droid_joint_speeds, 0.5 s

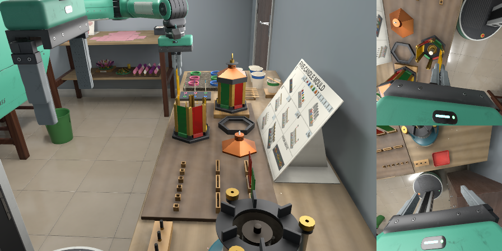R joints 125 67 -101 130 -67 98 -118, 403 -296 434, 0 0 -100, 0 -100 0, 110. L joints 75 72 -76 122 86 -92 -42, 472 357 266, 1 -1 -100, -100 1 -1, 2. Torso joints 732. Base. Camera 594 -660 575, -8 89 -45, 100 7 -3

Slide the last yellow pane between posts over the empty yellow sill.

[0.00, 0.00, 0.00, 0.00, 0.00, 0.00, 0.00, 0.00, -0.05, 0.11, -0.01, 0.05, -0.02, 0.06, -0.05, 1.00, 0.000, 0.000, 0.000, 0.000]
